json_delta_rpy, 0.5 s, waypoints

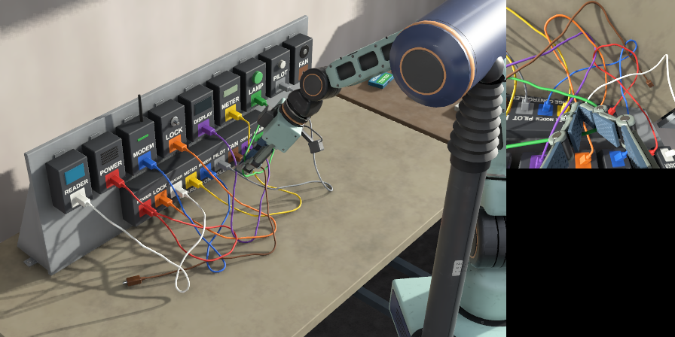R 429 416 182, 14 55 -82, -97 25 0, 25. Base. Camera -995 556 1209, 81 -9 -58, -11 -99 0

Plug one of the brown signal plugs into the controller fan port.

{"arm": {"position": {"x": 17.2, "y": -12.8, "z": -1.7}, "rotation": {"roll": -1.9, "pitch": -0.3, "yaw": -6.4}}, "base": {"forward": -0.1, "left": 0.0, "turn_left": 0.0}}
